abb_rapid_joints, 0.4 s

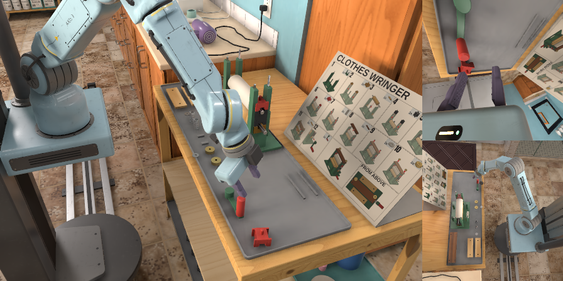R joints 53 43 2 98 31 27 -32, 472 -440 119, 41 -9 -91, 80 52 31, 47. Torso joints 521. Base. Camera 176 -967 644, 28 76 -58, 94 -34 1
MoveAbsJ [53.0,43.2,1.7,98.2,31.3,27.4,-32.4], vmax, fine, tool0;
g_MoveTo 47.0;
Set_torso [521.5];
Set_base [0.0,0.0,0.0];

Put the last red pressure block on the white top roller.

MoveAbsJ [63.0,50.4,10.4,91.8,17.7,24.4,-58.6], vmax, fine, tool0;
Set_base [0.0,0.2,0.0];
